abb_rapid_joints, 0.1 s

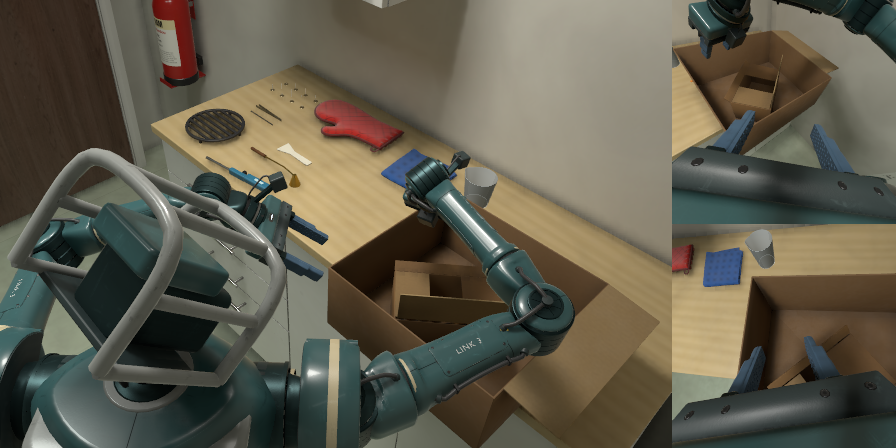R joints 101 66 -92 98 -114 81 62, 555 -422 232, 49 -28 -82, -50 -87 -1, 55. L joints 83 11 -67 103 -90 56 -4, 367 -181 298, -4 -83 -55, -100 6 -2, 77. Torso joints 456. Camera -385 -214 1038, 75 0 -66, 2 -100 2
T_ROB_R: MoveAbsJ [101.4,66.3,-91.5,98.0,-114.3,81.2,62.2], vmax, fine, tool0;
T_ROB_R: g_MoveTo 54.6;
T_ROB_L: MoveAbsJ [82.6,11.0,-67.2,103.3,-90.0,56.0,-4.1], vmax, fine, tool0;
T_ROB_L: g_MoveTo 77.0;
Set_torso [456.4];

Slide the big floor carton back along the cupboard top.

T_ROB_R: MoveAbsJ [99.7,56.1,-92.2,91.9,-117.7,85.7,74.3], vmax, fine, tool0;
T_ROB_L: MoveAbsJ [82.5,11.0,-67.2,103.2,-89.9,56.0,-4.3], vmax, fine, tool0;
